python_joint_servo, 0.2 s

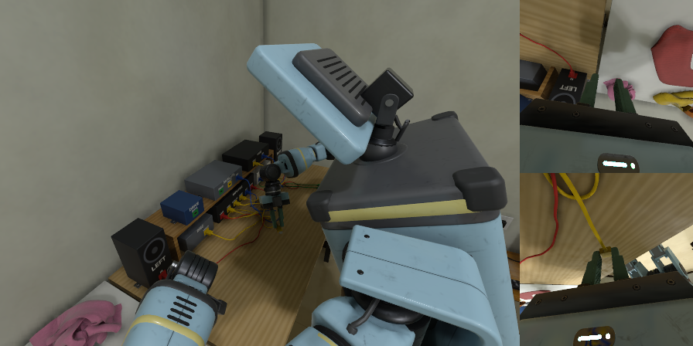R joints 94 52 -87 107 103 -76 -85, 392 -185 68, -35 35 -87, -71 -71 0, 19. L joints 111 67 -100 132 50 -70 73, 470 284 140, 50 0 -87, 0 100 0, 28. Torso joints 418. Base. Camera 111 492 706, 41 -77 -48, -89 -46 -1
right.servo_j([1.634, 0.902, -1.514, 1.868, 1.799, -1.332, -1.479])
right.gripper.move(0.019)
left.servo_j([1.940, 1.177, -1.741, 2.308, 0.880, -1.222, 1.274])
left.gripper.move(0.028)
torso.move(0.418)
base.move(0.000, 0.000, 0.000)

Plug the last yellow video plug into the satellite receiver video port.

right.servo_j([1.673, 0.988, -1.481, 1.918, 1.831, -1.239, -1.229])
right.gripper.move(0.000)
left.servo_j([1.941, 1.177, -1.741, 2.308, 0.881, -1.223, 1.274])
